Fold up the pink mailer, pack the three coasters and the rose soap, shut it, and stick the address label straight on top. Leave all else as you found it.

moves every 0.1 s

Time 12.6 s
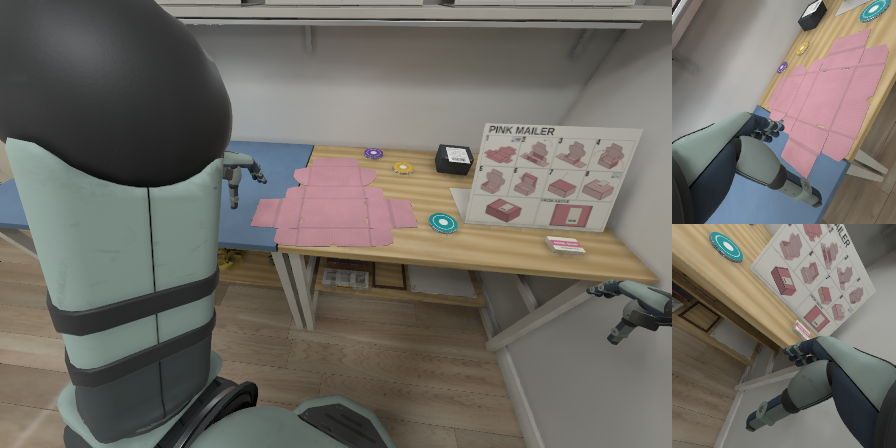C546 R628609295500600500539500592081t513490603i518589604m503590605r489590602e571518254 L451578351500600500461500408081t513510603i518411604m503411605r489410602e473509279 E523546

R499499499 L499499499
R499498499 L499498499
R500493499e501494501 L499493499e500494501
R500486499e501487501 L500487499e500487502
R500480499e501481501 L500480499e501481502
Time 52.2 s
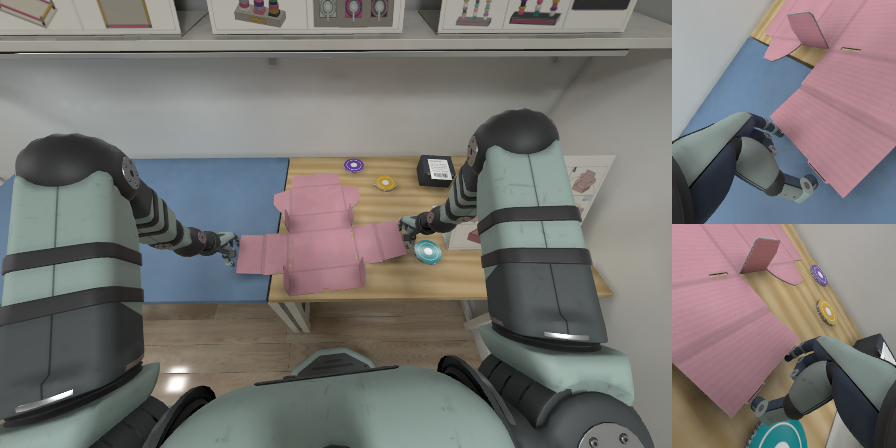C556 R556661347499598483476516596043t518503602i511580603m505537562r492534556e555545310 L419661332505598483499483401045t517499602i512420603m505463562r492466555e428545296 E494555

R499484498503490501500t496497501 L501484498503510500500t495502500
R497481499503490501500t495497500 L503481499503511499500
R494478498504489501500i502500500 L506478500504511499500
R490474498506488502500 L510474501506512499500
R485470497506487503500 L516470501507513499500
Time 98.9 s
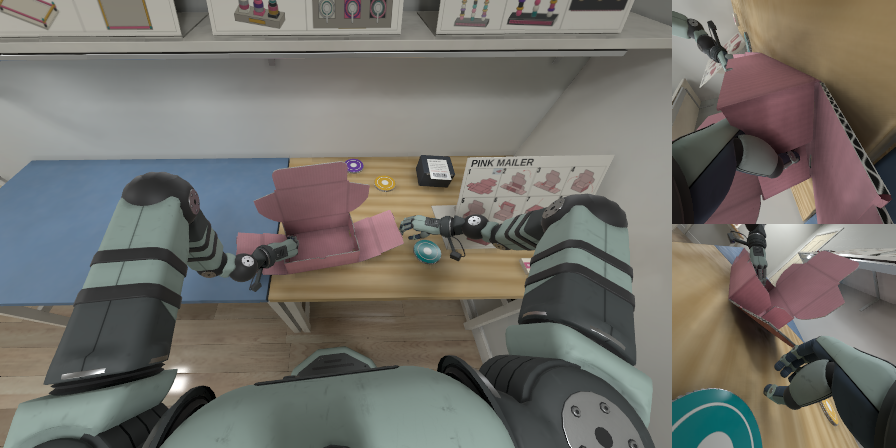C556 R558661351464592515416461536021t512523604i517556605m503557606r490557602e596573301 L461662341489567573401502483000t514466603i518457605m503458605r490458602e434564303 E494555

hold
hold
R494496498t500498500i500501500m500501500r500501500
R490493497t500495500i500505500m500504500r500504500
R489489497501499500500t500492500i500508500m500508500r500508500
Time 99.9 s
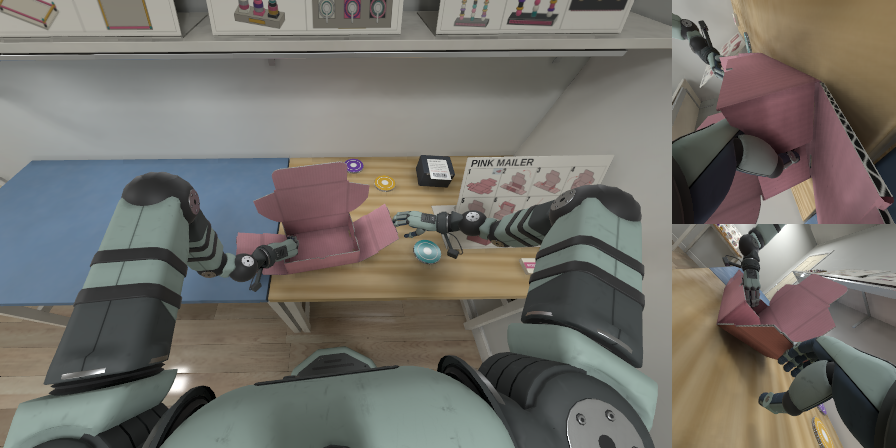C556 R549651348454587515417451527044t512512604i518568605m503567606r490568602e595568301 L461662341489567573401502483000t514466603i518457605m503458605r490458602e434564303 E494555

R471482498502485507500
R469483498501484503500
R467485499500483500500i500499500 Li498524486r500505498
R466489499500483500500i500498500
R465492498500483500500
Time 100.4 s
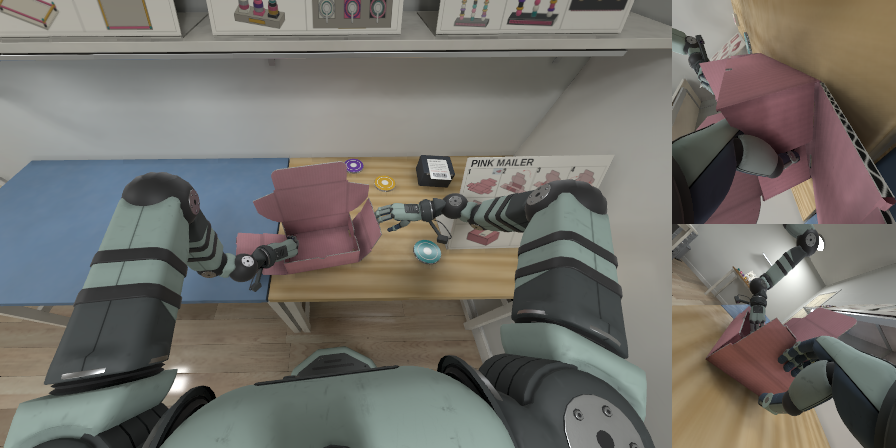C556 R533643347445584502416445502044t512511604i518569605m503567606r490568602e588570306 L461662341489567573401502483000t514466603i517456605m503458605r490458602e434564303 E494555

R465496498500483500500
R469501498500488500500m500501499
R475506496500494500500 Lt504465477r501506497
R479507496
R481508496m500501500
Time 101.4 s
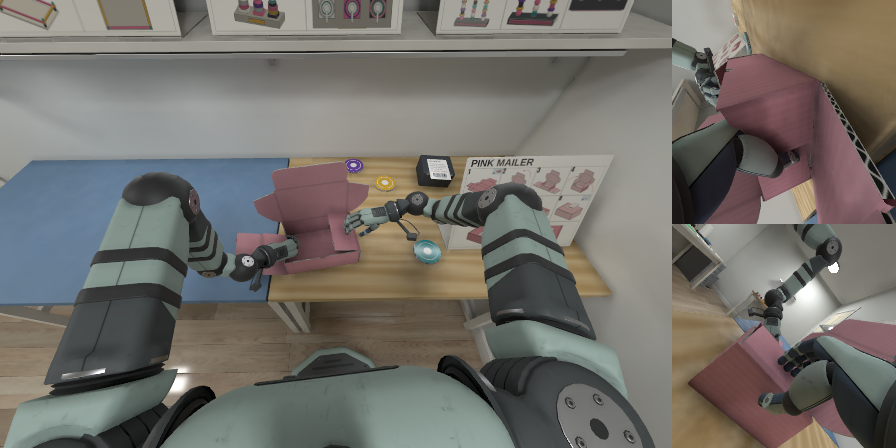C556 R512649345446584492417445487043t512511604i517568605m503567605r490568602e574578312 L461662341489567573401502483000t514466603i517456605m503458605r489459602e434564303 E494555

R490511500502501485500i500501500
R492510500503501481500i501499500
R494513499503500479500
R495513499503500479500m500498500
R496512499503501479500
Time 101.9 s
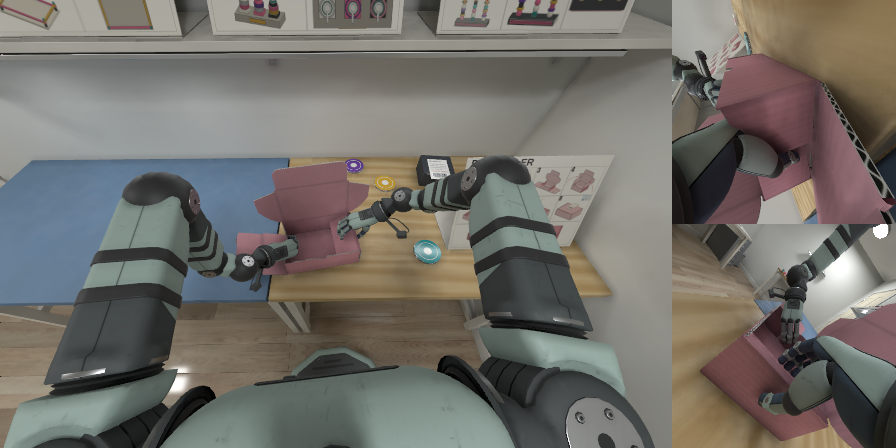C556 R510654345470595495406469485045t512511604i518568605m503569605r490568602e561564315 L461662341489567573401502483000t514466603i517456605m503458605r489459602e434564303 E494555

R496511500503501480500m500498500 L499506500r502507497
R497509500503500481500m500498500
R498506500502500487500
hold
hold
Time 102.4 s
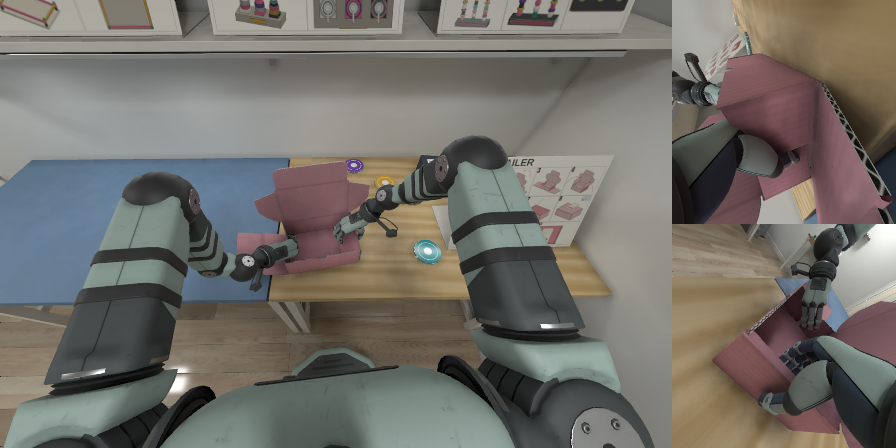C556 R509658345498600500401498485044t512511604i518568605m503568605r490568602e548556314 L461662341489567573401502483000t514466603i517456605m503458605r489459603e435564303 E494555

Ri499499501 L500506500
hold
hold
R500502498507500498500t500502500i500500499r500498500
R501505498514501495500t500506500i500500499m500500501r500494500
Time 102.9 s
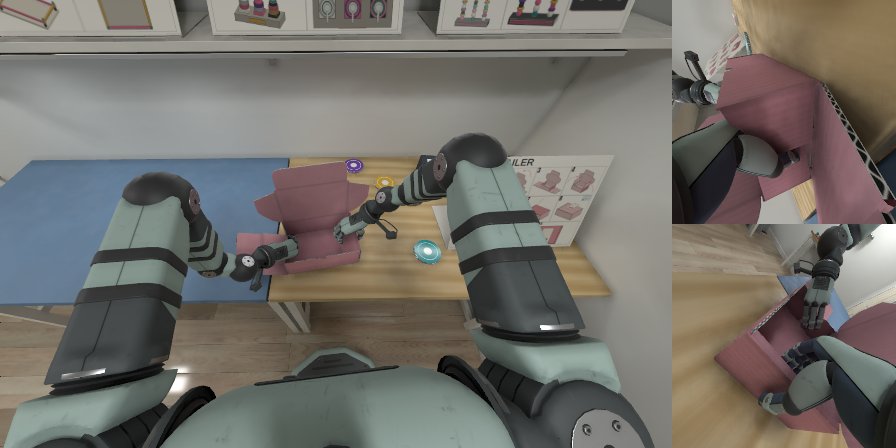C556 R509659344500600506401501485043t512512604i517568605m503567605r490567602e547555314 L461662341489567573401502483000t514466603i517456605m503458605r489459603e434564303 E494555

R501505498518501494500t500509500m500501500r500491500 L499505500502501500500
R501504499518501495500t500511500r500489500 L499504500500501499500
R501503500517501497500t500511500r500500499e491492496 L499503500499500499500
R501502500517502498500t501513497i500491499m500495499r500499499 L499502501499500499500
R501501500515501500500t503527490i500482497m500490498r500500499 L500501501499500499500
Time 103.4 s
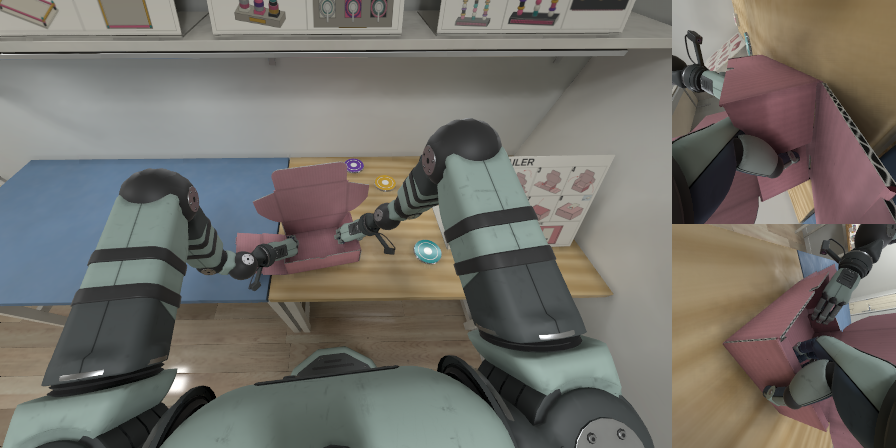C556 R511660345507593537401511490030t512523604i517566605m503566605r489563602e540549311 L461662341489570571401502483000t514466603i517456605m503458605r489460602e435562303 E494555

R500501500513500501500t505536481i500475494m500486497r500494499 L500500501498501499500
R500500500509500502500t504531483r500494499
R499499499506500502500t503524487i499481494m500489498r500494499 Lt505465476m501510493r501503498
R499499499503500501500t503520489i499481493m500491498r500495499
R499500499501500501500t503521488i499480492m501490497 L502501498500500499500
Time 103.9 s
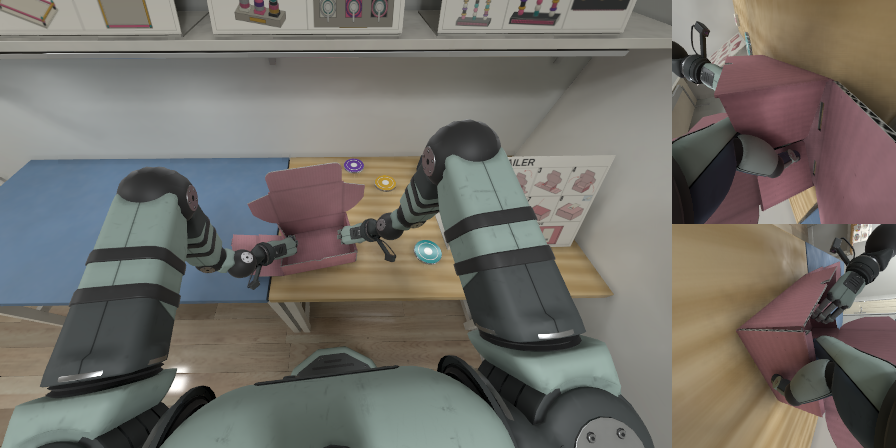C556 R511661345505588548401511491005t513537600i517553604m503555604r489557601e541549311 L461662341490571570401502484000t515465603i517456606m504459605r490462601e435562302 E494555

R501499500500497505500t504524486i500480492m501490497
R503499500499495510500t504526485i499480492m501490497r501497500 Lt503465477i498525485r500502499
R505499500498493513500
R506499500498492514500m500489496 L503501499
R507499500498492514500t501524486r500496499
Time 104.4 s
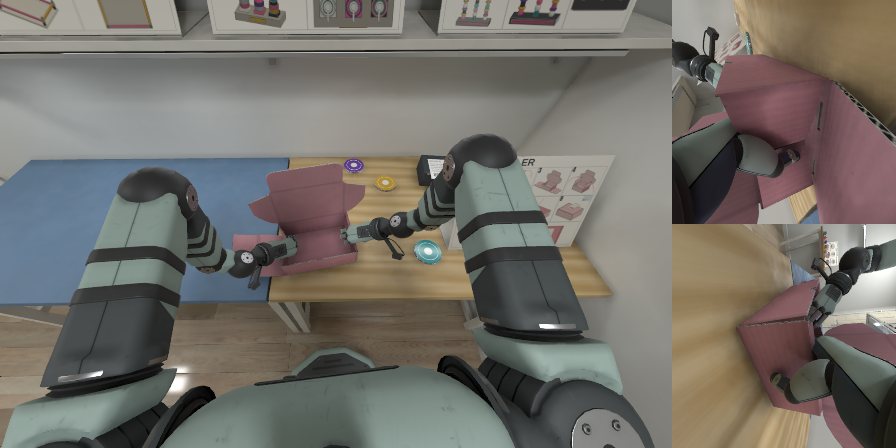C556 R512660346483588545402491480003t515538601i522553605m504554605r490556602e551556314 L461662341490571570401502483000t515465603i518455606m505458605r489461601e435562302 E494555

R506499499498493513500t500520489m500489495
R504498499499495510500t500517492i495482492m500490495
R503498499499496507500t500515493i495485494
R501498499500497505500t500515494i497487495m500492496
R500498499501499502500t500514494m500494497r500498499
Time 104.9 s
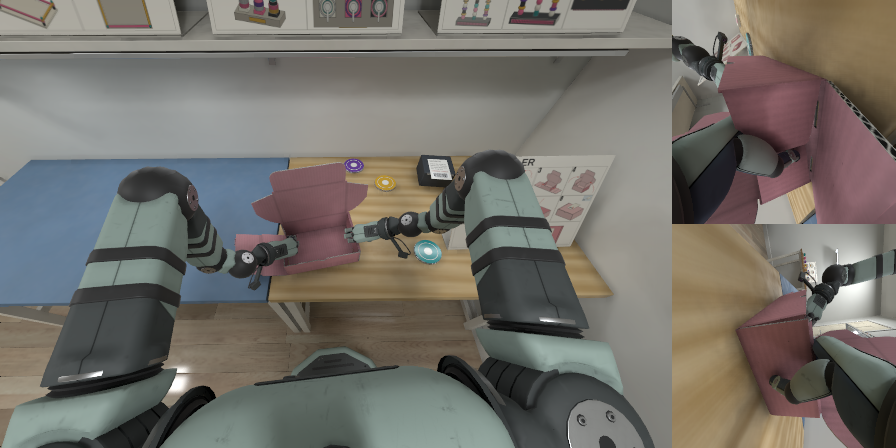C556 R513660346469586541406478475004t513535602i517551604m504552604r490554602e559563314 L461662341490571570401502484000t515465603i518456606m505458605r489460602e435561302 E494555

R499499499503502496500t500514494i500489496
R499502498505506491500t500513494i499490496
R498505498507508488500t500513495
R498506498507508488500t500514495i500488496m500493497
R499505499504505492500
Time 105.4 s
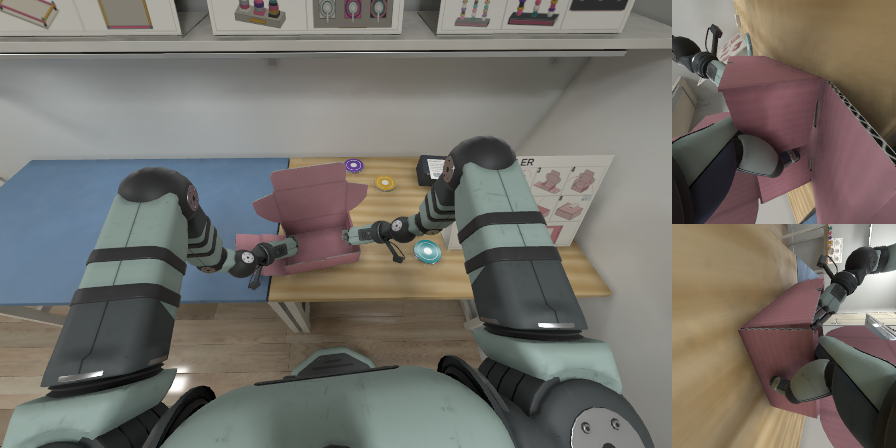C556 R513661346489585552401497484004t512535603i517551604m504552604r490554601e552557314 L461662341490571570401502484000t515465603i518456606m505457605r489460602e435562303 E494555

R500505500t501516493i500488496m500493497
hold
R501505500t501513494i499490496r500499500
Rt501512495
R501506500500500499500i500491497
R501508500
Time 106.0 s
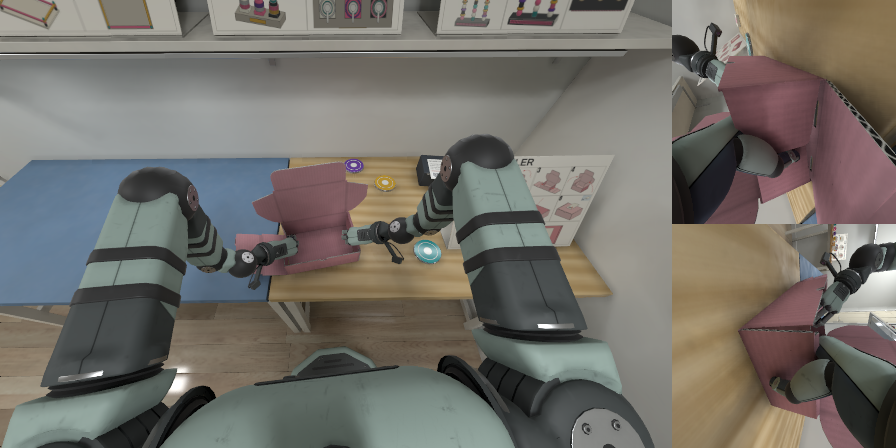C555 R513661346489584552401497484004t512534603i517550604m504552604r490554601e550556314 L461662341490571570401502484000t515465603i518456606m505457605r489460602e435562303 E494555

R501510500t502514495i500491497
R501510500
R501510500
R501510500t504518492m500496500r500499500 Lt503466477m499512493r502505498
R502511500
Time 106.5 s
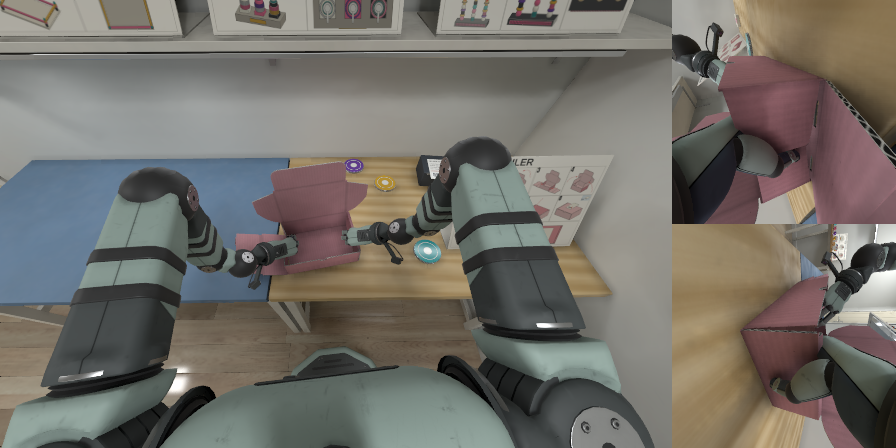C555 R513662347489584553401497485004t511534603i517550604m504551603r490553601e550557315 L461662342490571570401502484000t515465603i518456606m505457605r489459602e435562304 E494555

R502511500t504517492
Rt504516493i500492497
R501511500t504514494i500493498m500496499
hold
Rm500497499
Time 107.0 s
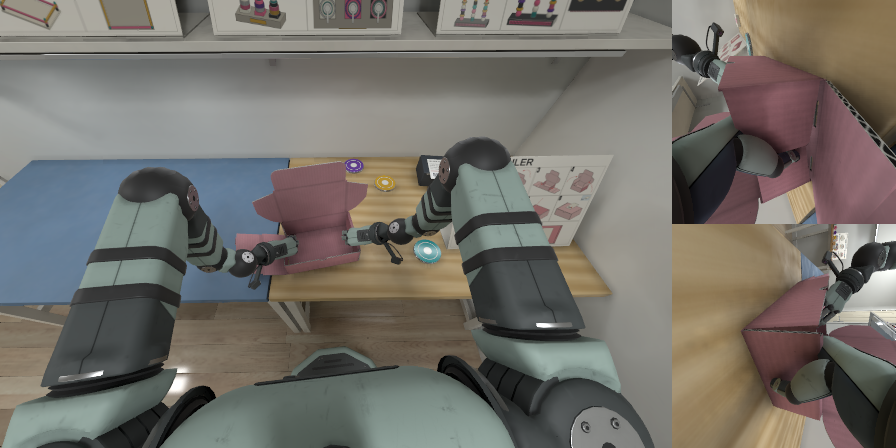C555 R513662347490585552401497485004t510534603i517550604m504551604r490553601e550557315 L461662342490571570401502484000t515465603i518456606m504458605r490459602e435562304 E494555

Rt504513495
Ri500494498
R502509500t503509497i500496499m500498499
R502506500t501502500i500499500m500499500
R501504500t500501500i500499500m500499500
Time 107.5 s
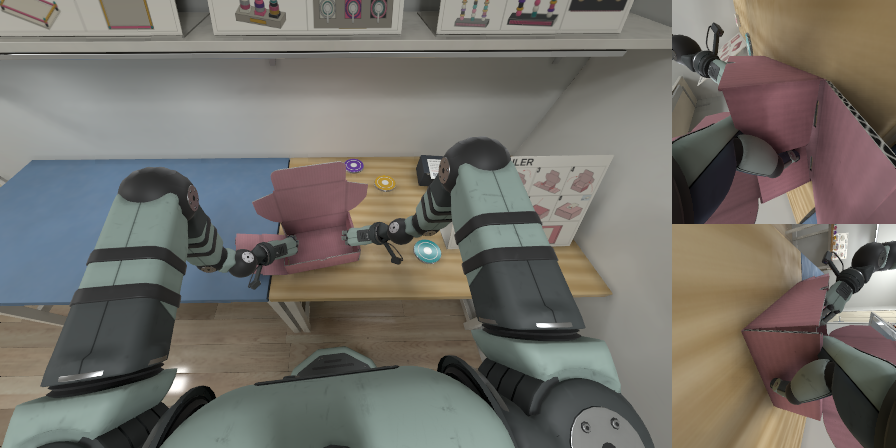C555 R513662347490585552401498485005t510533603i517551604m504552604r490553601e550557315 L461662342490571570401502484000t515465603i518456606m504458605r490459602e435562304 E494555

R501503500t500501500i500499500m500499500
R502502500
R502501500
hold
R501502500i500498499
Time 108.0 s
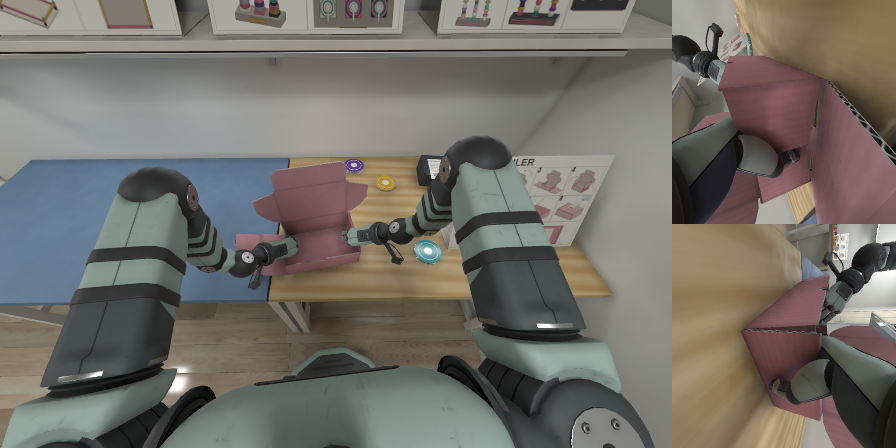C556 R513662346490585552401498484007t510532603i517551605m504552605r490553601e550556314 L461661341490571570401502484000t515465603i518456606m504458605r490459602e436561303 E494555

Rt500503499
hold
Rt500503498i500498499 Li497526484r500504498
Rt500504498
Ri500497499m500498499
R502503500t502500500i500501500m500500501r500502501
R502505500t503500500r500501501
R502508500t503504499i500498500m500499500
R502510500t502509497i500495499m500497498r500498499
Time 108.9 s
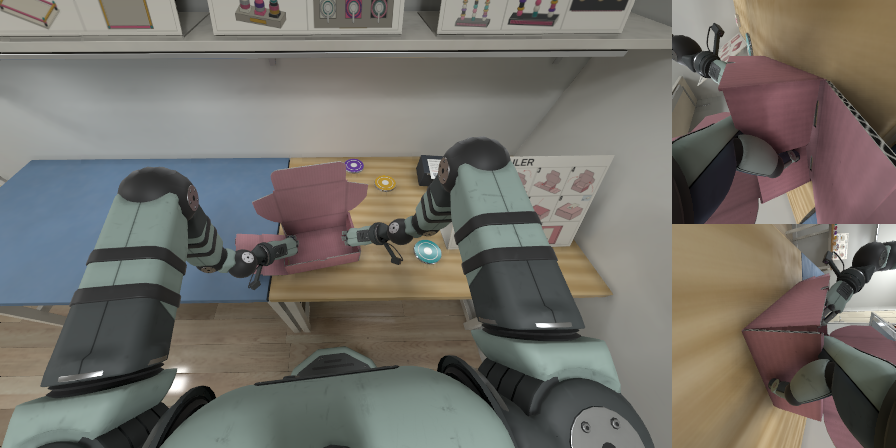C556 R513663346490585552401498485008t512532603i517552604m504553605r490554602e550557315 L461662341490571570401502484000t515465603i518456606m504458605r489460602e436562303 E494555

R502510500r500498499
R502511500t502508498i500497499m500498499
Rt502507498
R503511500i500498500
R503512500t502505499i500499500m500499500
hold
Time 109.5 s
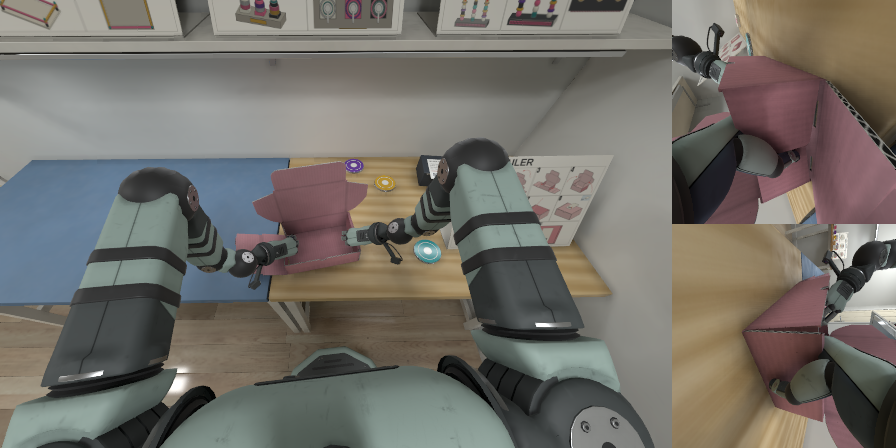C555 R513663347490585551401497485006t511532603i518550605m504552604r490553601e550558315 L461662342490571570401502484000t515465603i518456606m504458605r489459602e436562304 E494555

Rt502503499i500500499
Rt502502500i500501500m499500500r500501500
Rt502500500i500502500m500501500
Rt502501500
R503510501t503510496i500496499m500498499
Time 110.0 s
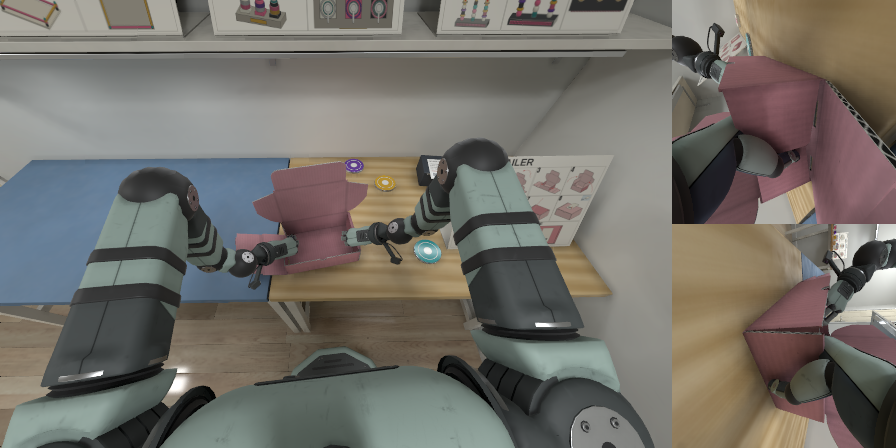C555 R513663347490586551401498485009t512531604i518552604m503552605r490554601e550558315 L461662342490571570401502484000t515465603i518456606m504458605r489459602e436562304 E494555

R503509501t504523489i499488496m500493498r500498500
Rt506534479i499481492m500489496r500496499
R502508500t506534478i499482491m501490495r500496499
Rt507534478i500482491m501490495r500496499
hold
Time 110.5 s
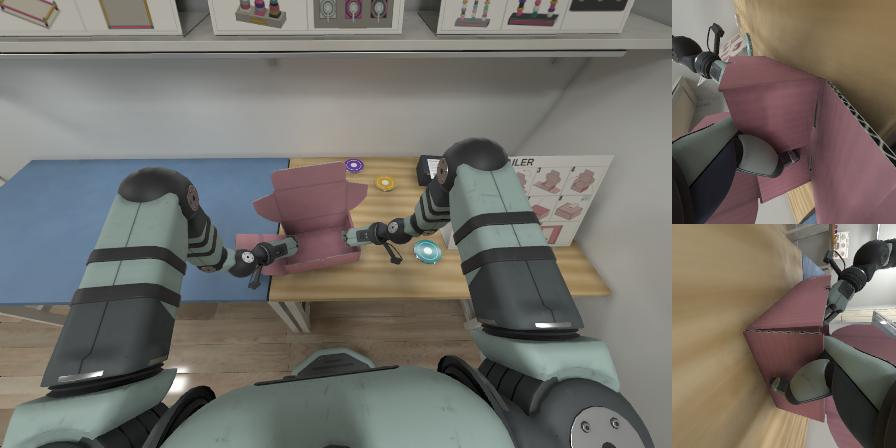C555 R513663346491586551401498485003t512533603i518549604m504550604r489552601e550557315 L461662342490571570401502484000t515465603i518456606m504458605r489460602e436562303 E494555

Rr501496499
Ri499482491
hold
hold
L500500500500500500500
hold
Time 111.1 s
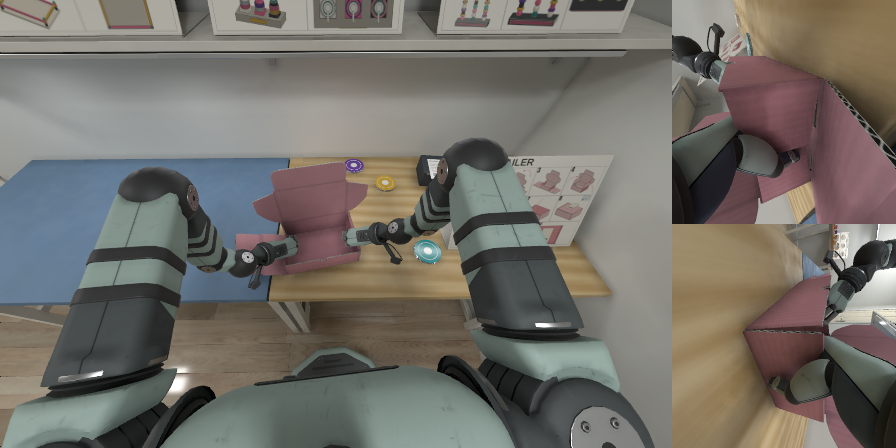C555 R513663346490585551401498485003t513533603i520548604m504550604r490551601e550557315 L461662341490571570401502484000t515465603i518456606m504458605r489460602e436561303 E494555

Lt502466478r501505498
hold
L500500500500500500500
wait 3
Lt501473485i498520489m500509495r501504498
Lt500490496i499507497m500503498r500501499
L501501500501500499500t500501500i500499500m499500500r500499500
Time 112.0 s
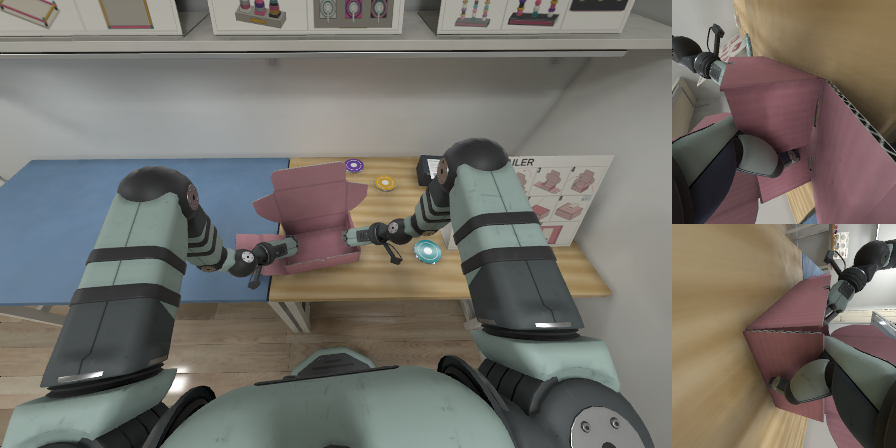C555 R513663346490585551401498485003t513533603i520548604m504550604r490551601e550557315 L461662341490571569401502484000t515466603i518456605m505457605r489460602e436561303 E494555

Lm500499500
Li500499500m500499500r500499500
Lt500500499r500499500
Lt500502500i500497500m500497500r500497500
Lt499507500i500493499m500491499r500492500
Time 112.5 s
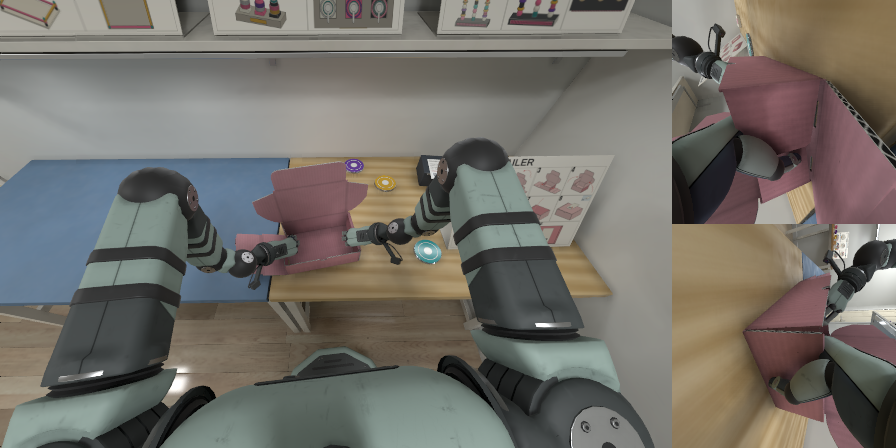C555 R513663346490585551401498485003t513533603i520548604m504550604r490551601e550557315 L461662341490571570401502484003t515469603i518452606m505454606r489457602e435562303 E494555

Lt498512501i500489499m499489500r500486500
Lt498513501i500492500m499490500r501489500
Lt498511500r500492500
Lt499506500
Lt500499500r500498500
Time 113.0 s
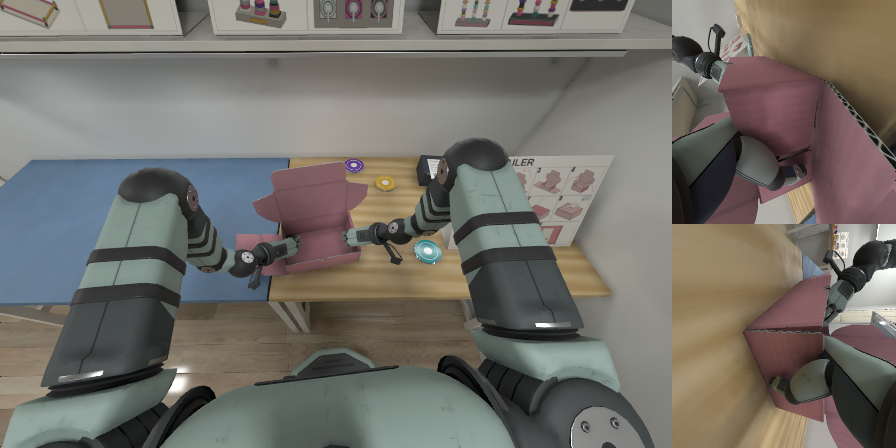C555 R513663346490585551401498485003t513533603i520548604m504550604r490551601e550557315 L461662341490571570401502484027t512483604i518443606m504443605r489444602e435562303 E494555

Lt500496501
hold
Lt500496500
L500499499
L500490491500498500500
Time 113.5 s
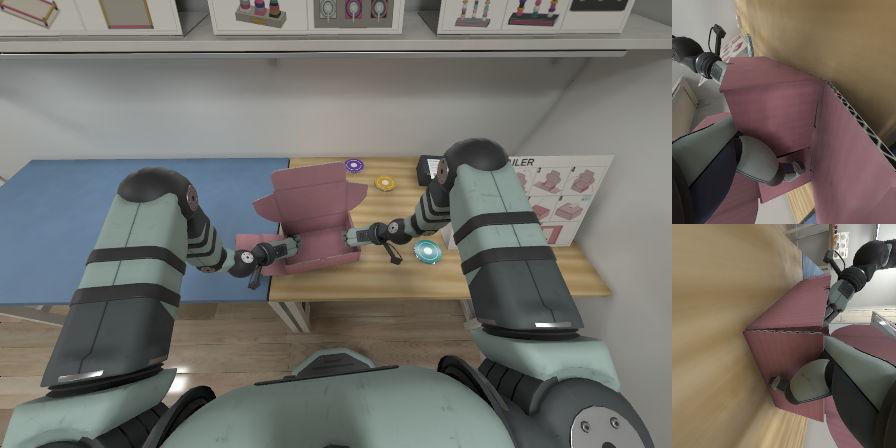C556 R513663346490585551401498485003t513533603i520548604m504550604r490551601e550557315 L461661341490571570401502484023t513478605i518443606m504443605r490443603e435562303 E494555

L498479481500496499500t500498500
L494468476497496498500t500499500
L490462475494497497500
L485462483490500494500t500501500
L479465491487502492500
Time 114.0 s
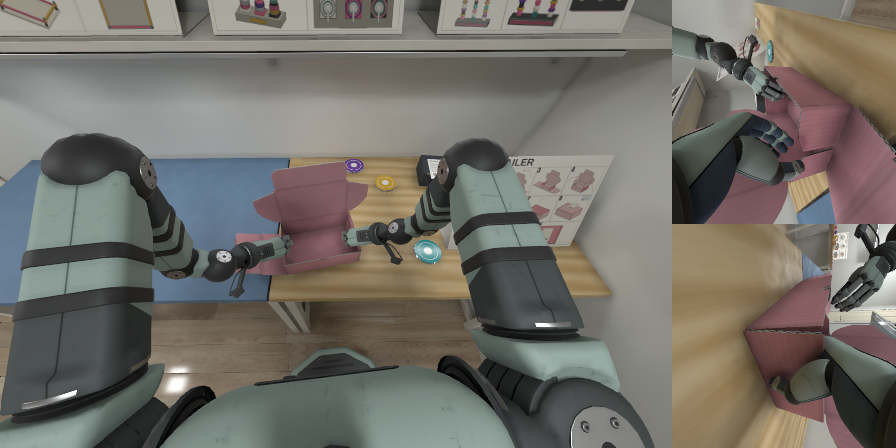C555 R513663347490585551401498485003t513533603i520548604m504550604r490551601e550558315 L456644330493579561402507479022t513478604i518443606m504443605r490443603e432545298 E494555

L474473497486503491500
L471482498486503491500
L467492498485503490500
L463499497485503490500
L460505496485502490500
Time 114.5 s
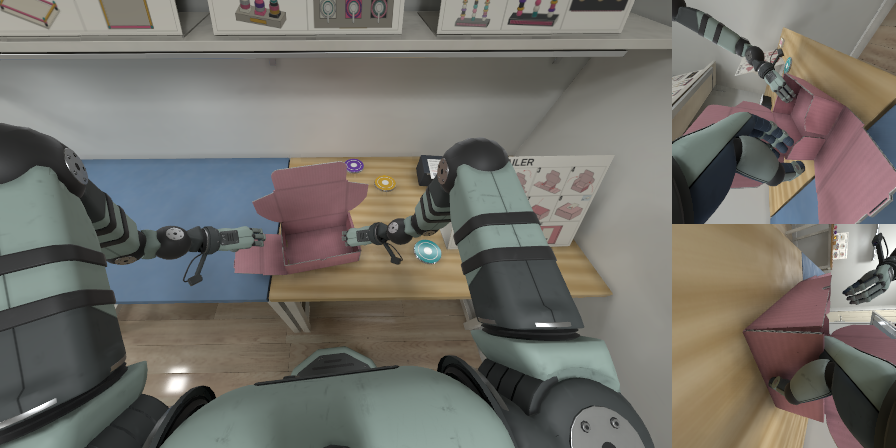C555 R513663346490585551401498485003t513533603i520548604m504550604r490551601e550558315 L442638328509591542403518481022t513478605i518443606m504443605r490443603e420538291 E494555

L459507496486502490500
L460508496486502490500
L461509496486502490500e455533485
L462514497486502489500e454542481
L465520497487502490500e457552479
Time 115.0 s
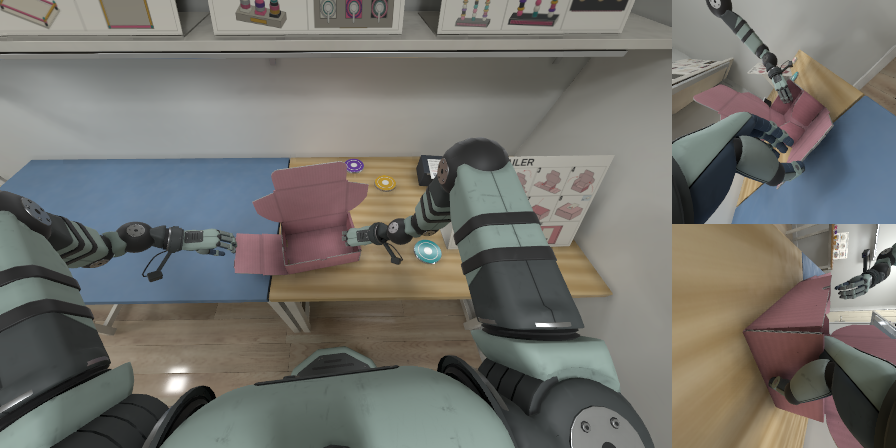C555 R513663346490585551401498485003t513533603i520548604m504550604r490551601e550558315 L420644326530594515408533479022t513478605i518443606m504443605r490443603e399554285 E494555

L476531498492501492500e467558482
L490539499497500494500
L500537500499500496500
L503528501500500498500
L503516501
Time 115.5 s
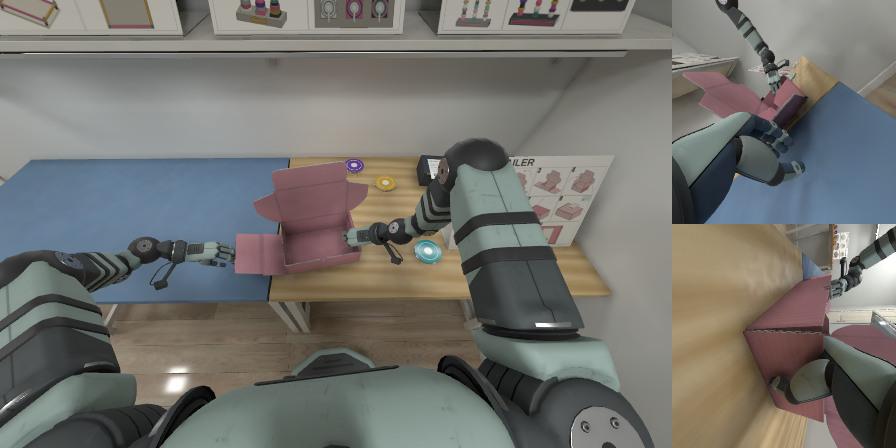C555 R513663346490585551401498485003t513533603i520548604m504550604r490551601e550557315 L416661325538592509411540477022t513478605i518443606m504443605r490443603e390580279 E494555

hold
hold
hold
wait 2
L503499501
hold
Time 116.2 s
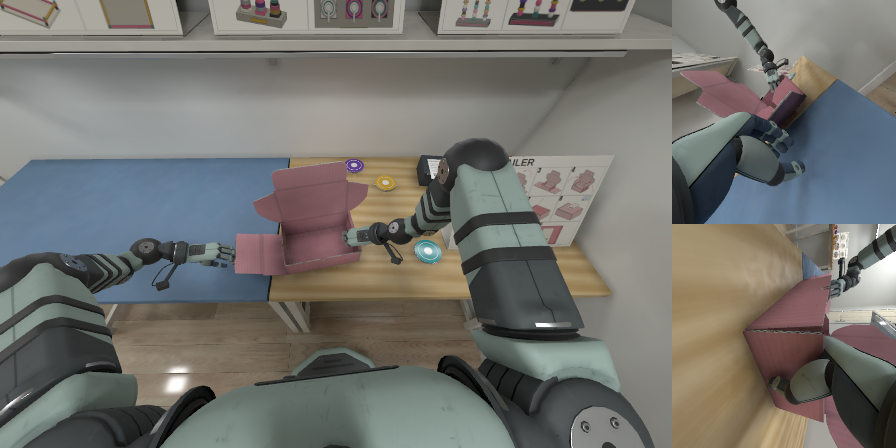C555 R513663346490585551401498485003t513533603i520548604m504550604r490551601e550558315 L416661326538592510411540477022t513478605i518443606m504443605r490443603e391581279 E494555

hold
hold
L506495500t500503500i500497500m500497500r500497500
L509491500t500507500i500493500m500493500r500493500
L510488501t500510500i500490500m500489500r500490500
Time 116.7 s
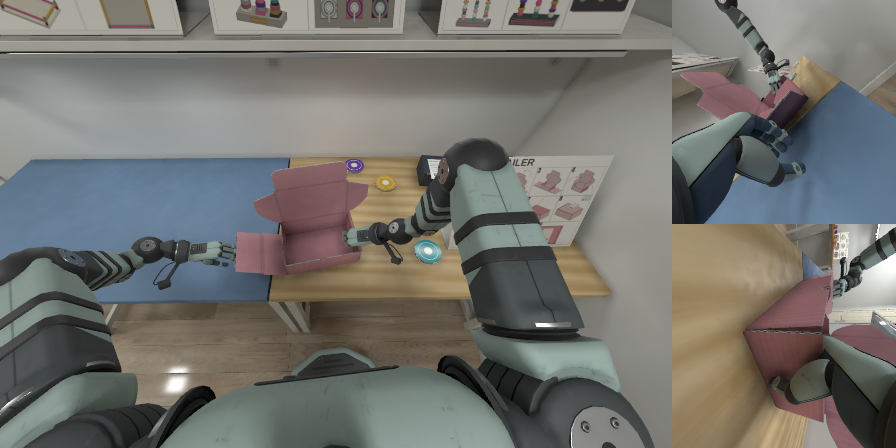C555 R513663347490585551401498485003t513533603i520548604m504550604r490551601e551558315 L418660326538592510411540477027t512481605i518441606m504441605r490440603e391578280 E494555

L508486501500500499500i500492500
L512482502501501495500
L517480503502500491500
L522480504503500489500r500499500e493499493
L526481505503500490500t500501500
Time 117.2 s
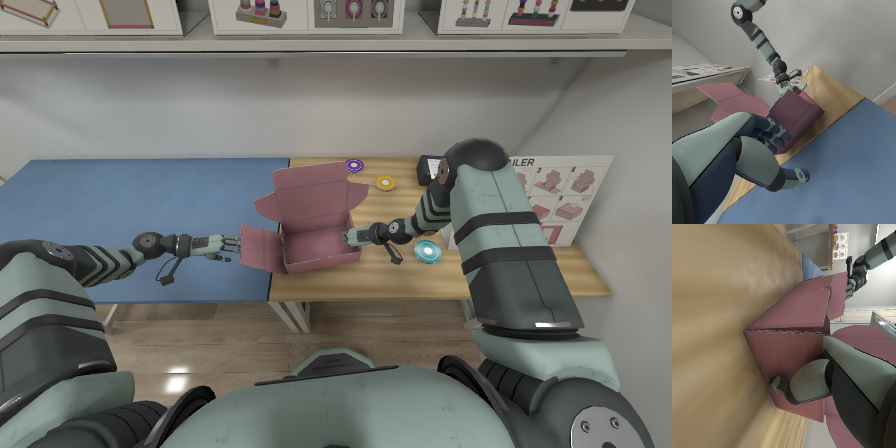C555 R513663346490585551401498485003t513533603i520548604m504550604r490551601e550558315 L425651327548587512416549479043t512488605i518433606m504432605r489433602e390574279 E494555

L529482506502500494500m499500500
L531483507500500497500
L533486507
L534489507500500500500
L535492507
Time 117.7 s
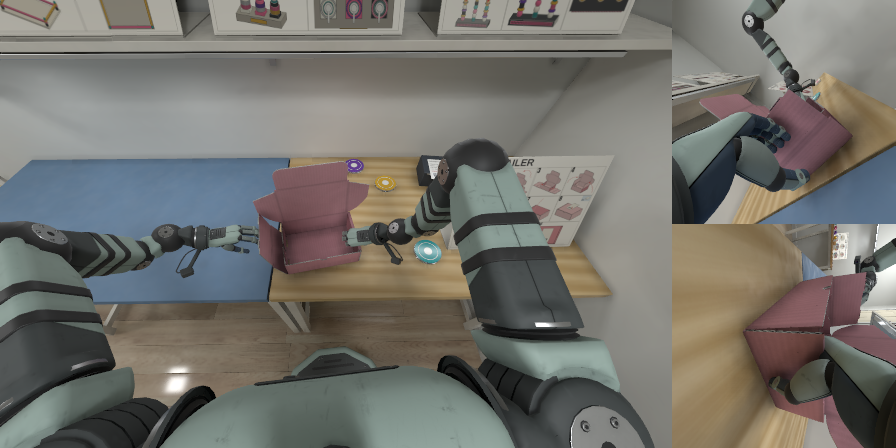C555 R513663346490585551401498485003t513533603i520548604m504550604r490551601e550558315 L441643331553584513419555480044t512489605i518433606m503433605r489432602e395566284 E494555

L535496507
L530501506
L525505505m501499500
L520508504
L518509504
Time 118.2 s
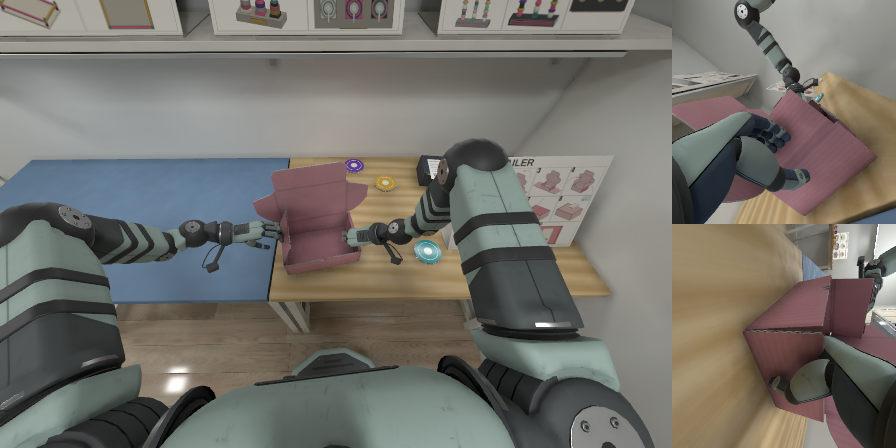C555 R513663346490585551401498485003t513533603i520548604m504550604r490551601e550558315 L455643333553584513419555480043t512489605i518434605m503432605r489432602e402565290 E494555

L516510504i500498500
L515512503i500497500
L513513503i500496500
L510514502500500502500i500496500
L509512503498500508500i500499500
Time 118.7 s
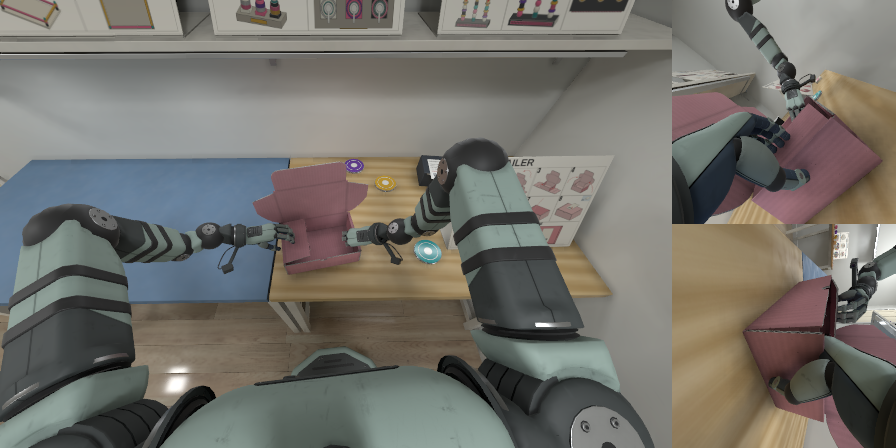C555 R513663347490585551401498485003t513533603i520548604m504550604r490551601e550558315 L461648335553584513419555480044t512489605i518432605m504433605r489432602e406569293 E494555

L508510504496500515500i500501500m499499500
L508509503496500519500
L506510502496500519500
L505510502495500519500
L505511502495500519500m500501501
